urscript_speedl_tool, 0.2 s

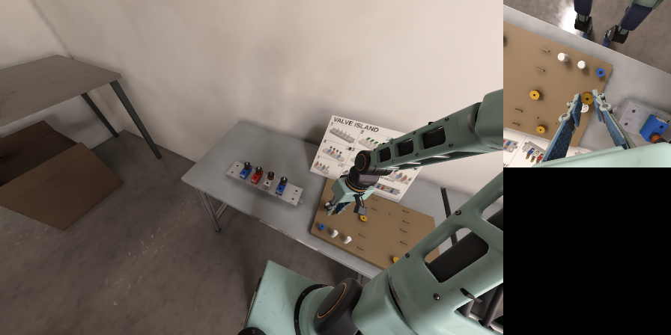R 321 610 294, 0 100 1, -99 1 -13, 25. Base. Head 24 50. Camera 694, 0 77 64, 100 0 0

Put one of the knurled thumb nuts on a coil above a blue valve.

speedl(in_tool([-0.102, 0.089, -0.155, 0.02, 0.02, -0.54]), a=5)
rq_move(224)
set_base([0.000, 0.000, 0.00])
set_head([0.00, 0.00])
